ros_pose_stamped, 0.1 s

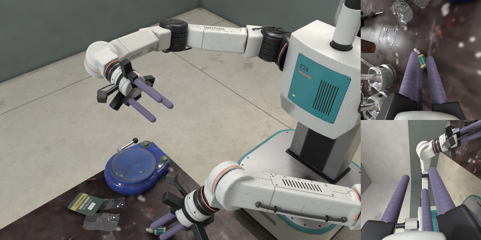R 698 -105 253, -7 99 -10, 77 -1 -64, 50. L 821 44 20, 48 -43 -76, -86 -38 -32, 23. Camera 1077 429 810, -47 -57 -68, -77 64 0
right_pose: {position: {x: 0.6982, y: -0.1050, z: 0.2525}, orientation: {x: -0.660, y: -0.336, z: -0.261, w: 0.620}}
right_gripper: {position: 0.0501}
left_pose: {position: {x: 0.8211, y: 0.0435, z: 0.0196}, orientation: {x: 0.759, y: -0.553, z: 0.341, w: 0.036}}
left_gripper: {position: 0.0230}

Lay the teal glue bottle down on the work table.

right_pose: {position: {x: 0.6982, y: -0.1051, z: 0.2525}, orientation: {x: -0.659, y: -0.336, z: -0.261, w: 0.620}}
left_pose: {position: {x: 0.8206, y: 0.0430, z: 0.0193}, orientation: {x: 0.758, y: -0.553, z: 0.345, w: 0.037}}
left_gripper: {position: 0.0331}
